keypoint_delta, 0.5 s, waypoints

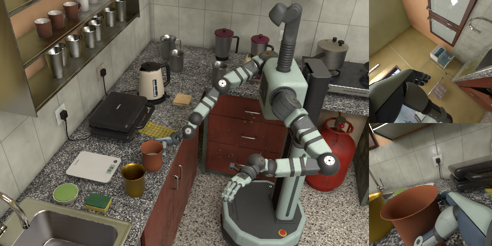R -134 1155 1296, -46 43 -77, -86 -1 51, 81, tips 13 -24 95, 18 103 95, 4 104 97, -11 104 94. L 171 1013 893, -44 65 -62, 37 76 53, 81, tips 13 10 103, 18 -89 104, 3 -90 105, -11 -90 102. Camera 1220, 1 60 80, 100 -1 0

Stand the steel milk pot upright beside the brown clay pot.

R556403631484500502491500513t500498499i500502499m500502498r500503498 L500500500500500500500500500
